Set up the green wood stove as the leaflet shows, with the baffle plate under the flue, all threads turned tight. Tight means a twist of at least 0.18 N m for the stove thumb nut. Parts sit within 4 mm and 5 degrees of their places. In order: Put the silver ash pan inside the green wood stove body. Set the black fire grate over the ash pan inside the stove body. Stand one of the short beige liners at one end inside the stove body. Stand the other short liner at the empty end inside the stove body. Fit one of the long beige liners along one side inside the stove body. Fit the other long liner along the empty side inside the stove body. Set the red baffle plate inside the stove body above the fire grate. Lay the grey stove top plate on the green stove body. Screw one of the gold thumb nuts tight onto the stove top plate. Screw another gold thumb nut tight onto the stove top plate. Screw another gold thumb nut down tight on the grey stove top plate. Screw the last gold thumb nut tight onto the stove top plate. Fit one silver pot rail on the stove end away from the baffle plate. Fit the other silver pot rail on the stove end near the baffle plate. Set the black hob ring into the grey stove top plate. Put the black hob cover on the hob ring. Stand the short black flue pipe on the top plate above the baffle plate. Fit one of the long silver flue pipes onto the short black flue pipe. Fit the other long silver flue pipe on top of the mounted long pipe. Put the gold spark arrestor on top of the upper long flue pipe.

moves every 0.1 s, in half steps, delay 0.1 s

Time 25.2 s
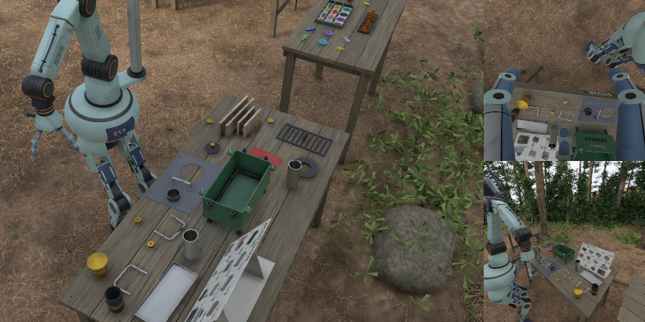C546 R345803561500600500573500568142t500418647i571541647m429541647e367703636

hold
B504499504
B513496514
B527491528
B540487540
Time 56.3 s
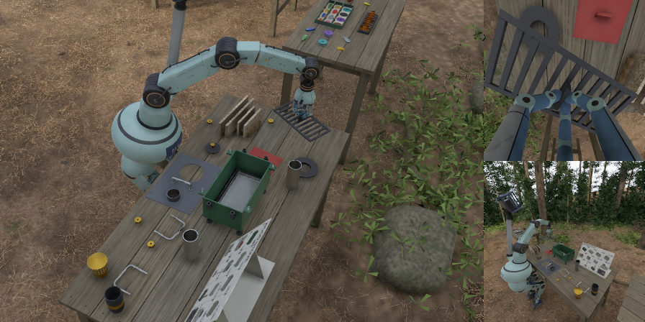C546 R583841658500600500444500583002t500487646i504505646m494505645e497764660

R429464406500536502500
R427472404500536502500
R427480406500536502500
R427486406500536500500
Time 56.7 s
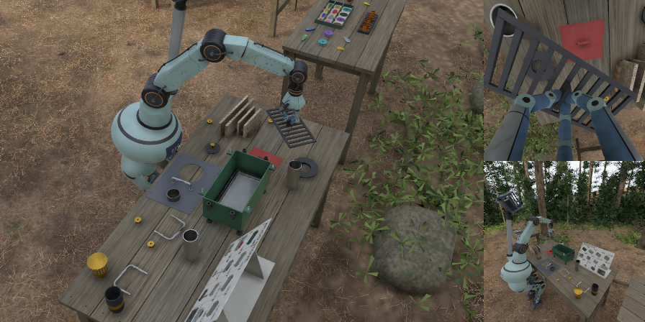C546 R568834638500600500468500595002t500487646i504505646m494505645e484752652

R425490406500536500500
R425494404498536502500
R427496406498536502500
R427496406500536502500
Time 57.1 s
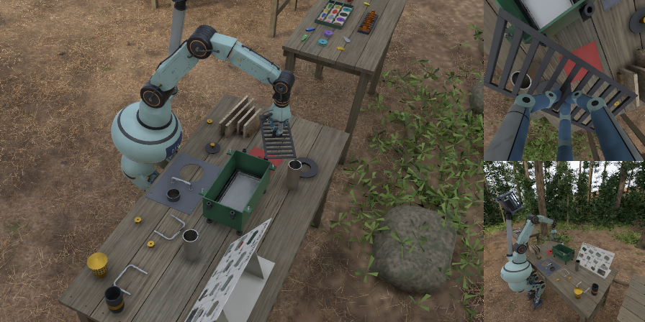C546 R552832617500600500495500600002t500487646i504505646m494505645e474745647

R425496404500536502500
R427498406498536502500
R427498406498536502500
R427496404498534500500
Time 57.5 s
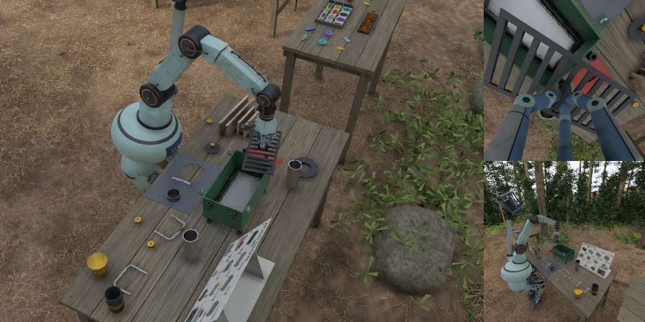C546 R534833594500600500526500597002t500487646i504505646m494505645e466742640

R427496406500526500500
R432498413500516502500
R444498427498508502500
R462496451
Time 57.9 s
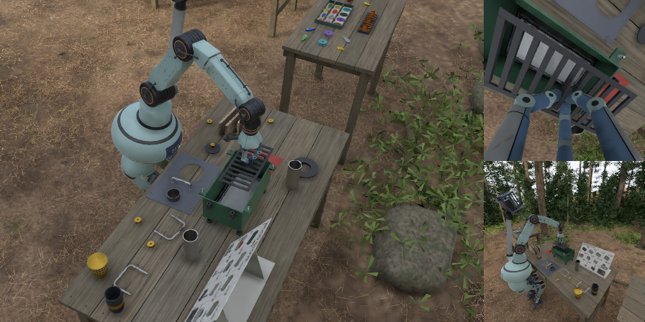C546 R520833576500600501541499591002t500487646i504505646m494505645e463743635

R475496469
R487496483
hold
hold
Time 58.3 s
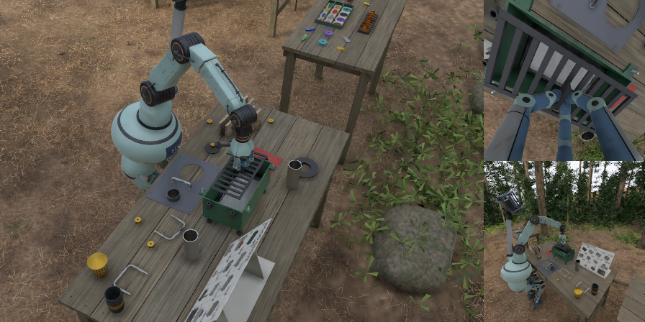C546 R514833568500600500542500591002t500487646i504505646m494505645e462744632

hold
hold
R500512500500498502500
R500530500
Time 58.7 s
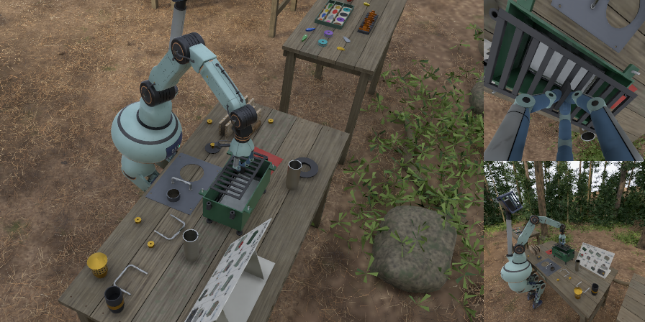C546 R514833568500600500542500591002t500487646i504505646m494505645e462744632

R500544500
R500550500
R500548500
R500542500
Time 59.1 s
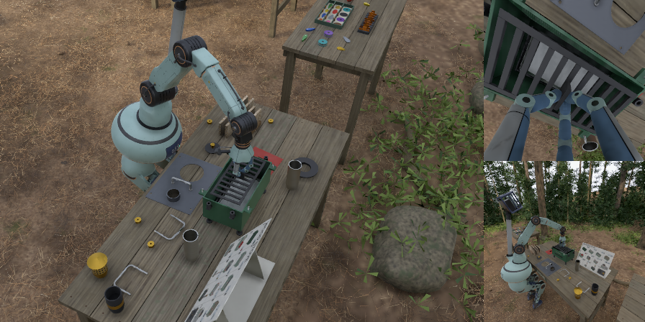C546 R514843568499600500541501591002t500487646i504505646m494505645e464746629

R500528502
R500514502
R500502502
R498498500
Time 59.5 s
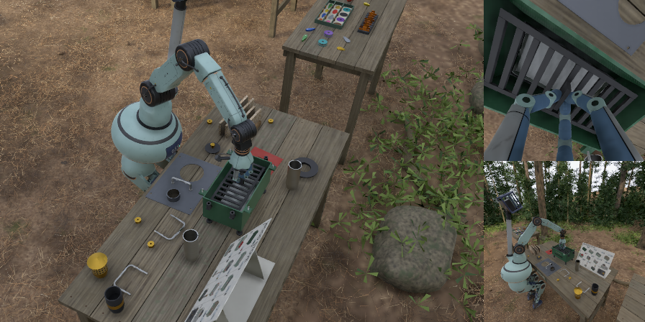C546 R514851568499600500541500591002t500487646i504505646m494505645e466748628

hold
hold
R500510500
R500530500498500500500
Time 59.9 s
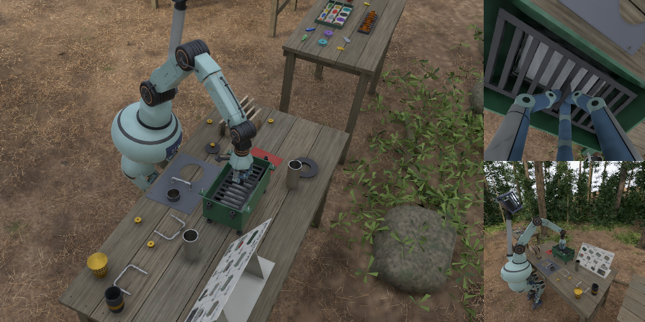C546 R514851568499600500541501591002t500487646i504505646m494505645e466748627

R500546500
R500554500
R500546500
R500534500
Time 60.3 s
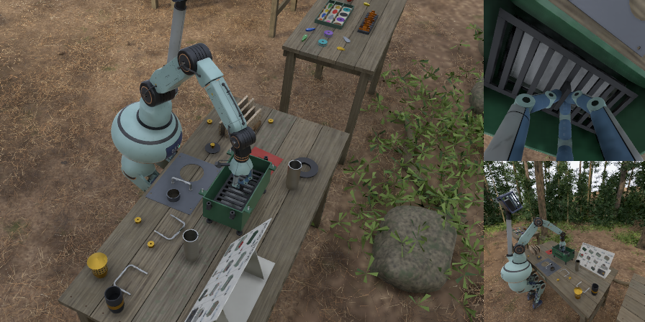C546 R514861568499600499541501591002t500487646i504505646m494505645e469751625

R500518500
R500508502
R500502502
hold
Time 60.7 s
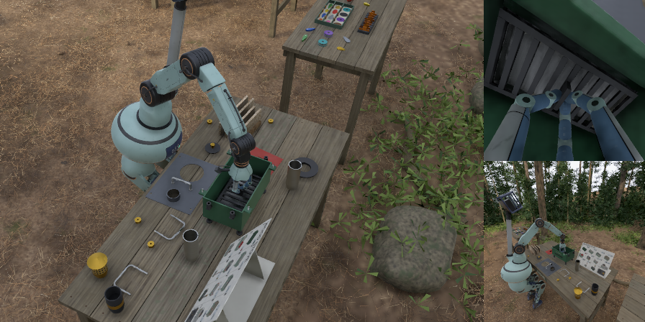C546 R515867568499600499541501591002t500487646i504505646m494505645e470754623

hold
R500500500t500515492i482488486m517489487
Rt500499500i499500500m501500500
Rt500498500i502501500m498501500
Rt500496500i503502500m497502500
Rt500490499i512506499m490505500
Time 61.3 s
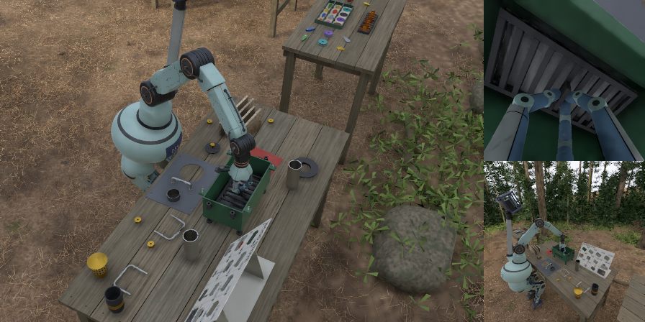C546 R515867568499600499541501591008t500484646i507506646m492506645e470754623

Rt500489500i512505500m489505501
Rt500494500i512505500
Rt500500501i507502501m494502501
hold
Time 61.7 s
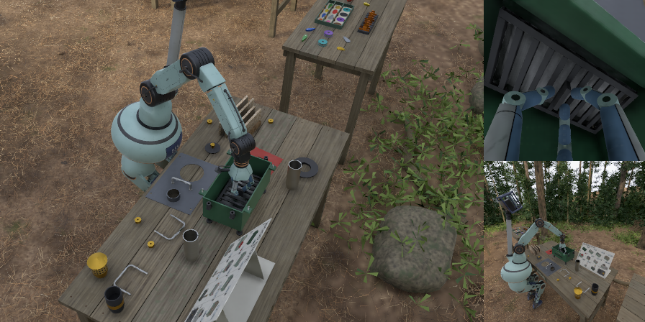C546 R515867568499600499541501591029t500475646i519512646m482511646e470754623

hold
hold
R500498500
R500492500
R500480500
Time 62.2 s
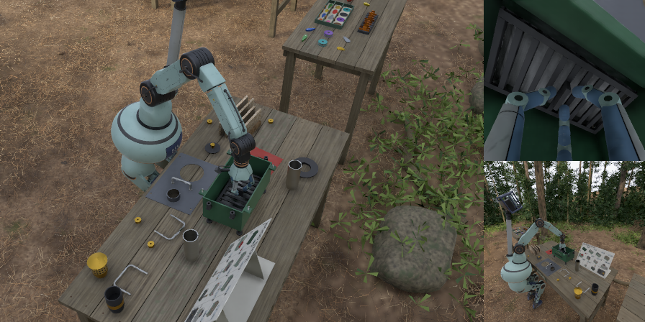C546 R515867568499600499541501591030t500477647i520511647m481511646e470753623

R500462500
R500444500500498502500
R500424510500488502500
R503404527502472500500
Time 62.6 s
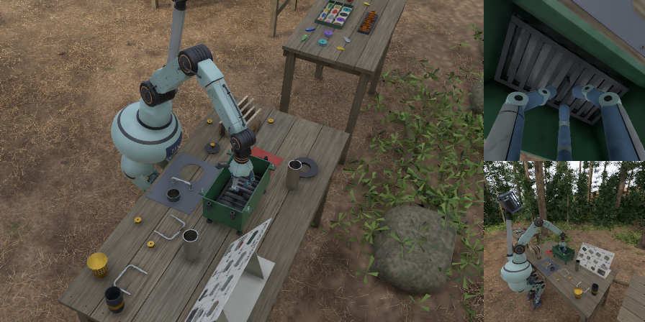C546 R514859568499600499541502591030t500477647i520511647m481511646e468751625

R507404554504462501500
R512420583504458503500
R516448604502458502500
R516472617504458503500
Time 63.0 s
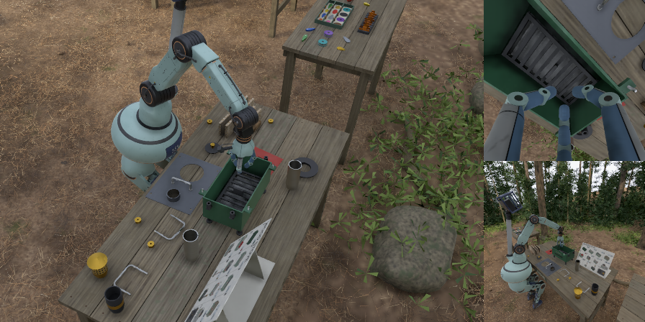C546 R516839582498600500513501599030t500477647i520511647m481511646e460740640

R515490622504460501500
R517502625504458501500
R517508623504458501500
R518514621504460501500
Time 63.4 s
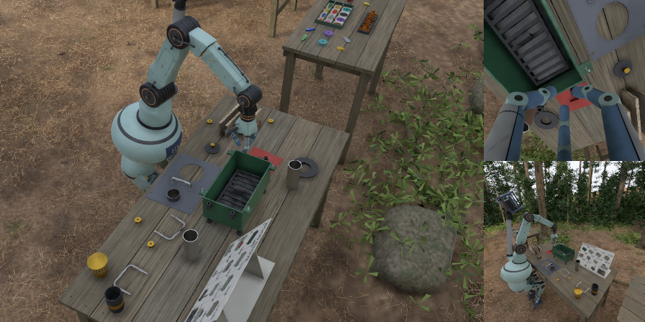C546 R519837605497600500486500599030t500477647i520511647m481511646e456736648

R517516623506460501500
R517516625506458501500
R517516623504458501500
R517516625504458501500
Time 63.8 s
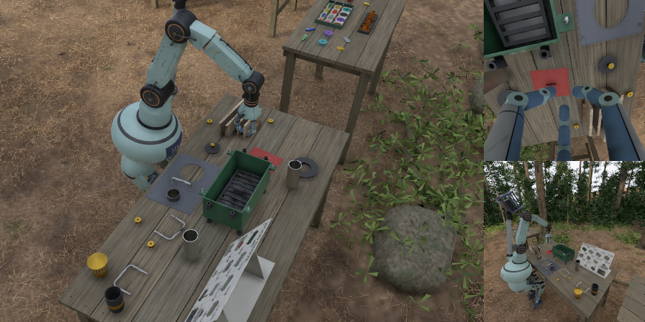C546 R523840631496600501457497590030t500477647i520511647m481511646e454734654

R517516623506460501500
R519516623506460499500
R519518623506458499500
R517518623506458501500
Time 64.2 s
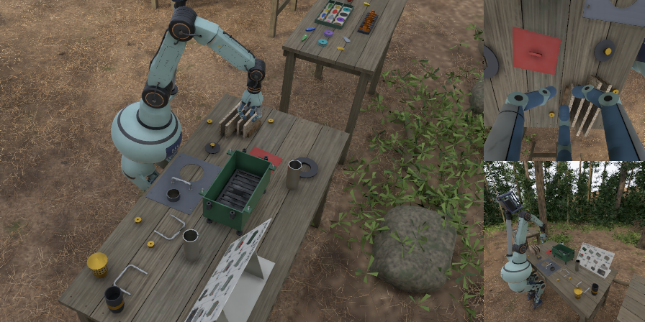C546 R526843658495600502431495572030t500477647i520511647m481511646e456734659

R516526618506466501500
R517540615504480499500
R513550590502490498500
R508554548
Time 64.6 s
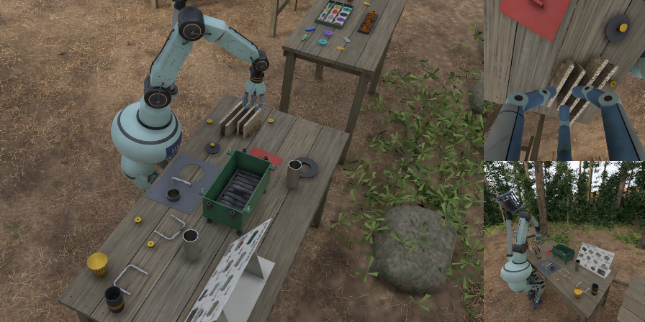C546 R530850686494600503415494552030t500477647i520511647m481511646e466738666

R503546517
R502528502
R500514500
hold
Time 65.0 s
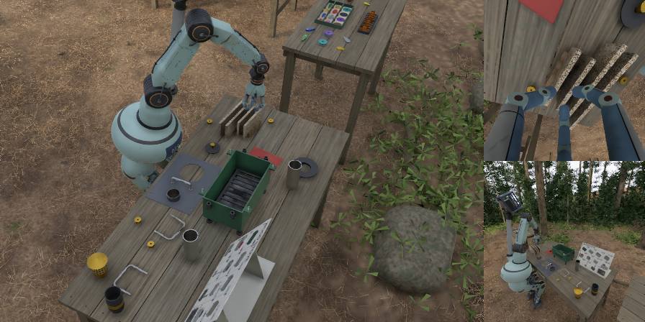C546 R530858690494600503415493552030t500477647i520511647m481511646e470740668

hold
hold
R502516500
R502534500502500500500
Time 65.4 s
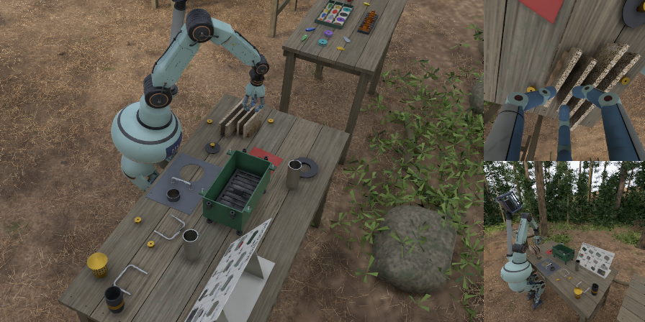C546 R530860690494600503415493552030t500477647i520511647m481511646e471741668

R502548500
R502552500
R500546500
R500538500
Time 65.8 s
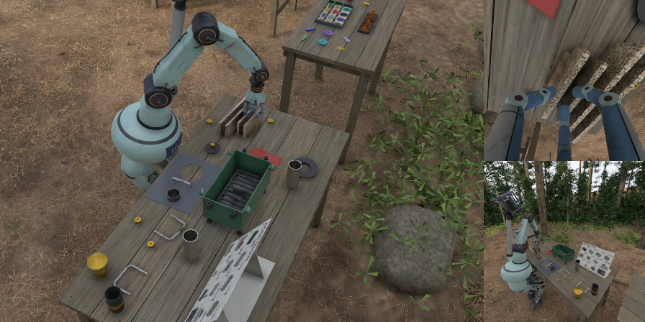C546 R531869690494600504415493552030t500477647i520511647m481511646e476744669

R500524500500502500500
R500514500
R500506500500500500500
hold
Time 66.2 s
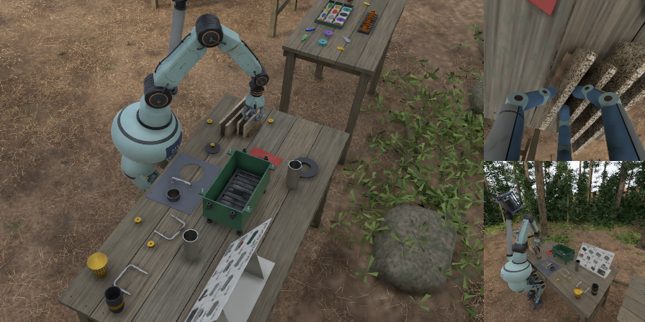C546 R531874690494600504415493552030t500477647i520511647m481511646e479746669

hold
Rt500505500i496497500m504498500
hold
Rt500505500i495497500
Rt500505500i495498500m504498500
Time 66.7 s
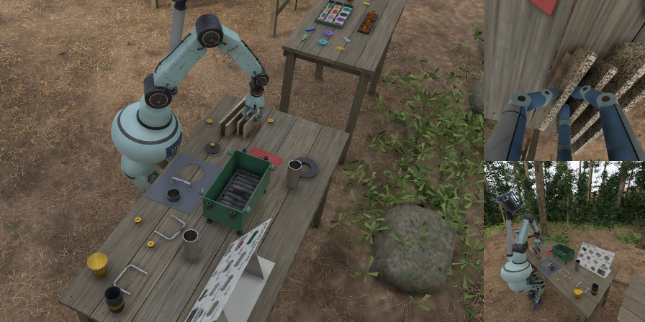C546 R531874690494600504415493552021t500482647i517509647m484509646e479747669

Rt500505500i495498500m504498500
Rt500501500i495497500m504498500
Ri500499499m504497500
Rm505496500
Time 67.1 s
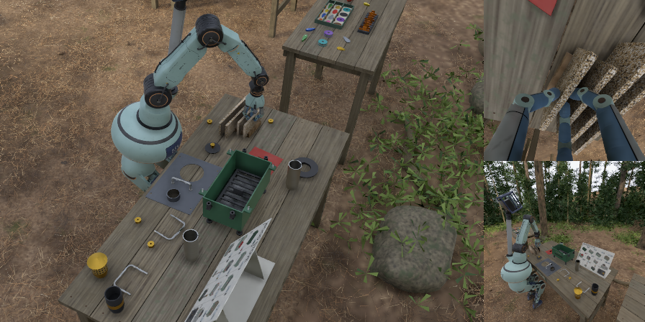C546 R531874690494600504415493552016t500483647i513508647m487509647e479746669

hold
Rm505496499
Rt500503499i500499500m502498499
Rt500514493i486492492m515490490
Rt500525486i473484481m527483478
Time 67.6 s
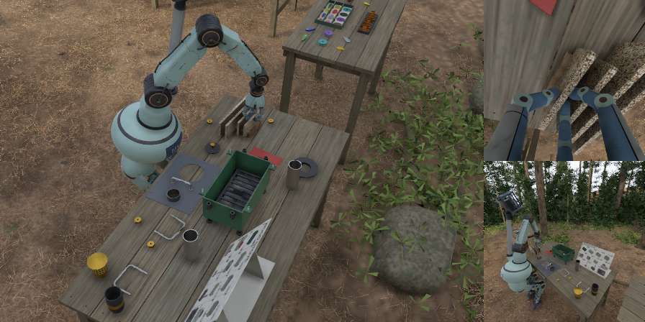C546 R531874690494600504415493552015t500482647i514508646m490507648e479746669

Rt500531480i467480471m534479467
R500498500i473482475m529479471
R500486500
R500470500
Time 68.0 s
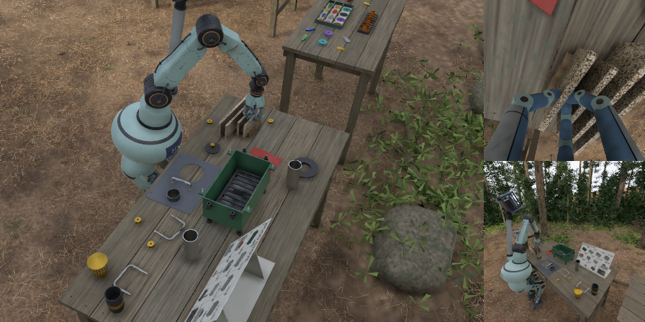C546 R531874690494600504415493552005t500484646i506506643m496506644e479747669

R498454500
R498440500
R500436500
R500436500
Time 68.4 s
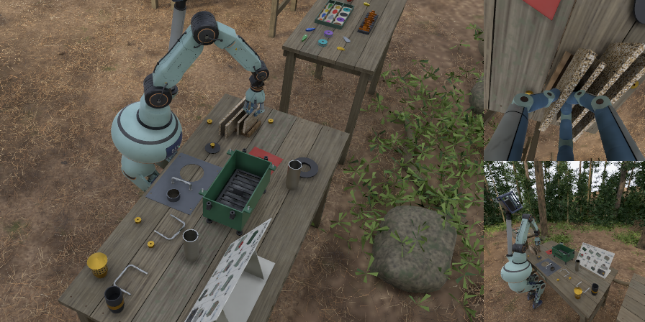C546 R531864690494600504415493552005t500484646i506506643m496506644e474743668

R500430498500504500500
R498426487502508500500
R496426453506518499500
R492430415509528497500
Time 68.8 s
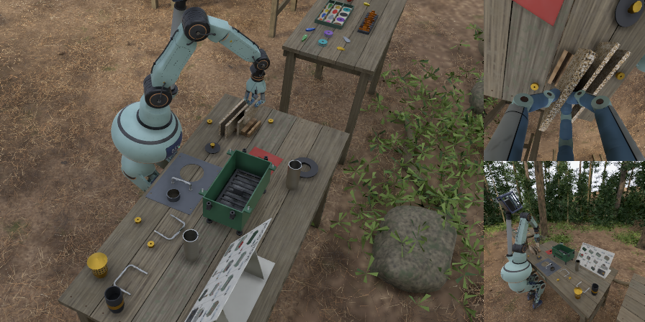C546 R531850689494600505417493555005t500484646i506506643m496506644e465738666

R490442393509534495500
R489456386509534497500
R488464382511534498500
R488466382510532500500
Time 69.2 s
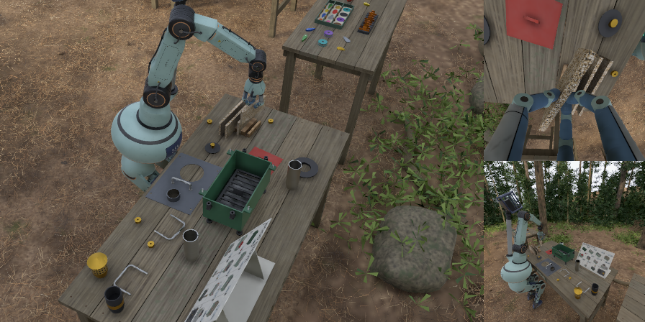C546 R529837668499599513431490572005t500484646i506506643m496506644e453733659

R488466384508532499500
R488466384510532500500
R488466382510532502500
R490466381510532502500
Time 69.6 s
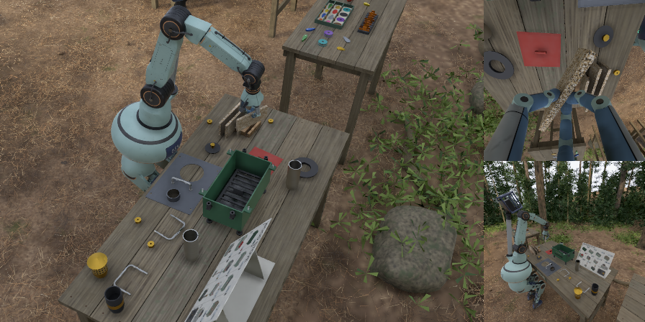C546 R526828639505597522453482587005t500484646i506506643m496506644e450732655

R490466383512532502500
R488466384512532502500
R488468382513532504500
R490474383513530504500
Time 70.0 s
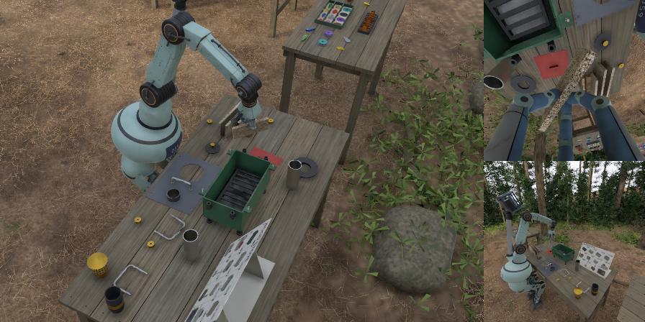C546 R524821617509595529473475593005t500484646i506506643m496506644e453734649

R489486378513530504500
R488502384511528504500
R491526411508518503500
R494544442
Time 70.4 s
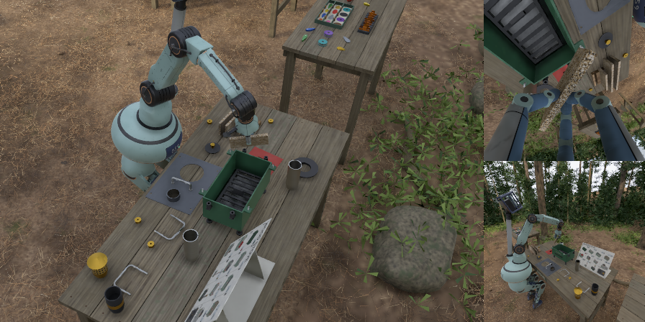C546 R521818589514592537496464593005t500484646i506506643m496506644e460743631

R499542473
R499528492
R500514500
R500504500
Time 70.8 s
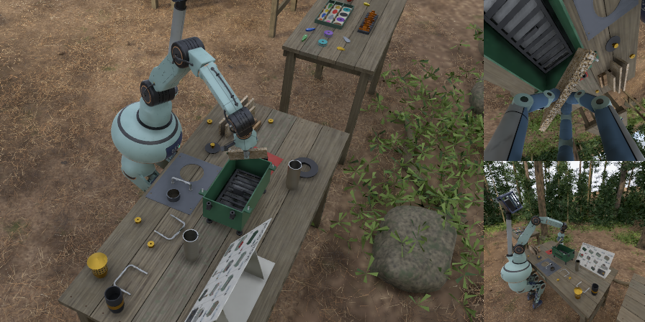C546 R521826584514592537497463593005t500484646i506506643m496506644e462746628

hold
hold
R500512502494502501500
R502526502488502500500
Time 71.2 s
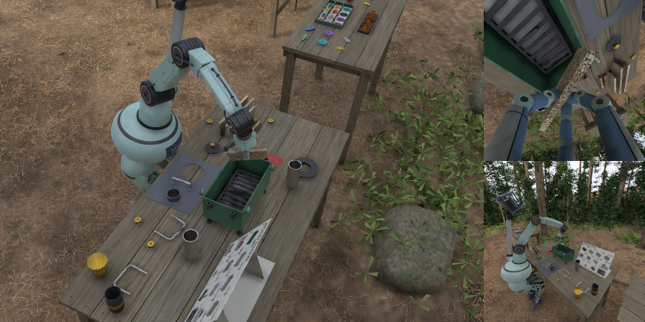C546 R521827583514592536497464593005t500484646i506506643m496506644e462746628

R502538502488502500500
R502546502492504501500
R503544507497512504500
R506534511501522506500
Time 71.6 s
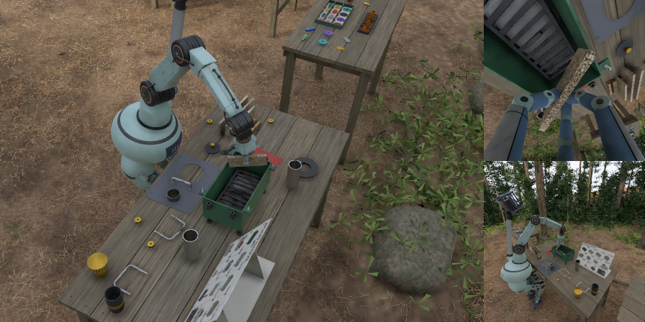C546 R521836584514595529500470595005t500484646i506506643m496506644e462745629

R507526516505528509500
R509520516505532509500
R511524520505534509500
R512526524505532509500
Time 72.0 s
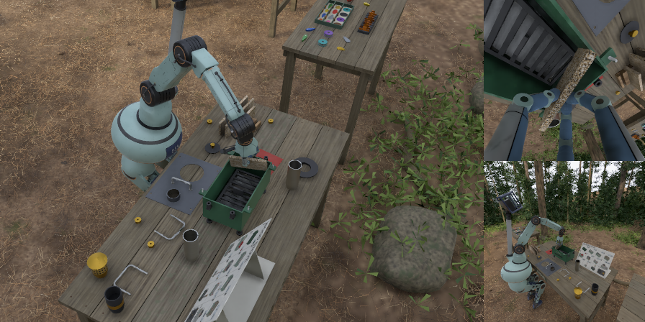C546 R523842587515595529523469592005t500484646i506506643m496506644e464746630

R512532522505526509500
R512536522503520507500
R511540520
R507542517
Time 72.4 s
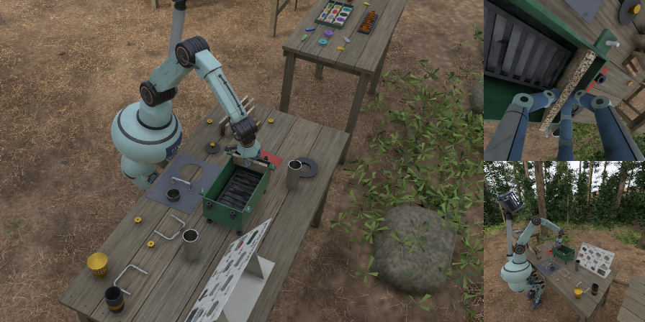C546 R526849592514595529541468585005t500484646i506506643m496506644e466746630

R505538509500500500500
R502530502
R500520500
R500512500
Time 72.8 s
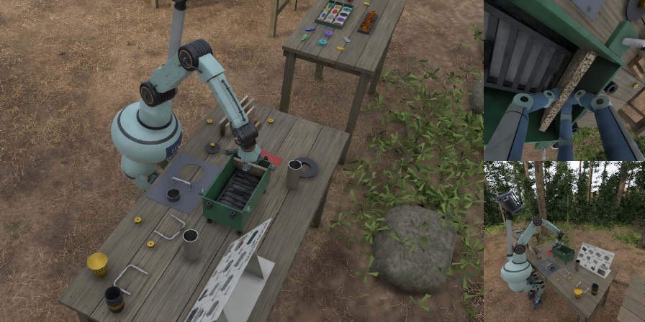C546 R527857594514595529541468585005t500484646i506506643m496506644e468749629

R500506500
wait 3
Rt500516492i486490490m516488488
Rt500501500i499500500m501500500
Rt500498500i502501500m498501500
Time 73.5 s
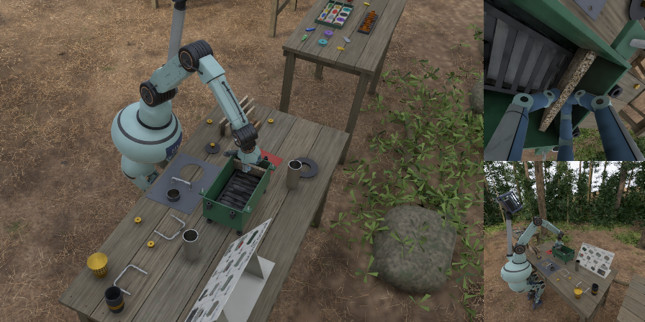C546 R527858594514595529541468585006t500484646i506506643m496506645e469749628

Rt500496500i503502500m497502500
Rt500495499i506502500m491504500
Rt500495499i507502502m489503501
Rt500499500i509502503m488503501
